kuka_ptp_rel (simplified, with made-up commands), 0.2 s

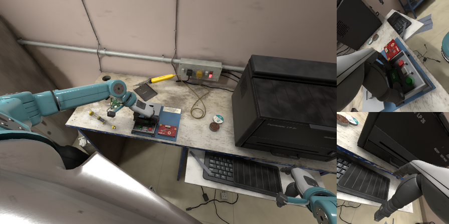R joints 2 29 -19 123 8 -75 31, 412 -232 68, 0 0 -100, 100 0 0, 96, tips 15 -12 123, 21 106 124, 4 106 125. L joints 18 59 -36 91 89 -50 -61, 402 328 20, -1 3 -100, -43 90 3, 26, tips 16 -19 107, 17 -75 107, 6 -44 66. Torso joints 329. Base. Head 31 53. Camera 123 38 626, 51 31 -80, 52 -85 0

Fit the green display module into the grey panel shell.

L: GRIP(21.9)
L: SET_thumb({thumb_x -0.1, thumb_y 1.0, thumb_z 0.5})
L: SET_index({index_x 0.4, index_y -1.3, index_z 1.0})
L: SET_middle({middle_x 0.0, middle_y 0.0, middle_z -0.9})
